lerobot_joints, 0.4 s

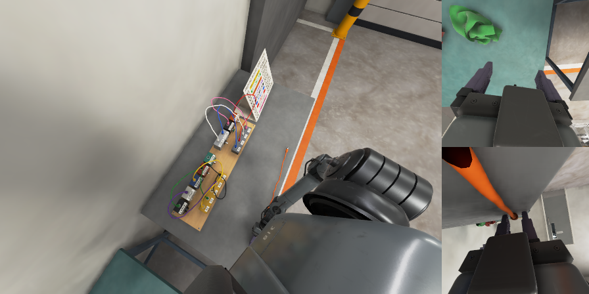R joints -7 35 -87 79 -13 9 163, -75 -24 18, -24 79 -57, -96 -29 0, 28. L joints -2 3 67 102 13 -104 -79, 166 626 222, 0 0 -100, 0 -100 0, 94. Torso joints 728. Base. Head -45 68. Camera 200 -40 976, 26 -26 -93, -71 -71 0
{"right_j1.pos": -6.8, "right_j2.pos": 34.8, "right_j3.pos": -87.1, "right_j4.pos": 78.6, "right_j5.pos": -12.7, "right_j6.pos": 9.0, "right_j7.pos": 162.7, "right_grip.pos": 30, "left_j1.pos": -2.1, "left_j2.pos": 3.1, "left_j3.pos": 66.9, "left_j4.pos": 101.9, "left_j5.pos": 13.0, "left_j6.pos": -104.2, "left_j7.pos": -79.5, "left_grip.pos": 100, "t1.pos": 728.4, "forward.pos": 0.0, "left.pos": 0.0, "turn_left.pos": 0.0, "pan.pos": -45.0, "tilt.pos": 68.4}

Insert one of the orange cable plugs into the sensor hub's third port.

{"right_j1.pos": -6.8, "right_j2.pos": 34.4, "right_j3.pos": -87.0, "right_j4.pos": 78.0, "right_j5.pos": -12.8, "right_j6.pos": 9.0, "right_j7.pos": 162.7, "right_grip.pos": 0, "left_j1.pos": -2.1, "left_j2.pos": 3.3, "left_j3.pos": 66.9, "left_j4.pos": 101.9, "left_j5.pos": 13.0, "left_j6.pos": -104.4, "left_j7.pos": -79.5, "left_grip.pos": 100, "t1.pos": 727.9, "forward.pos": -0.1, "left.pos": 0.1, "turn_left.pos": 0.0, "pan.pos": -45.0, "tilt.pos": 68.4}
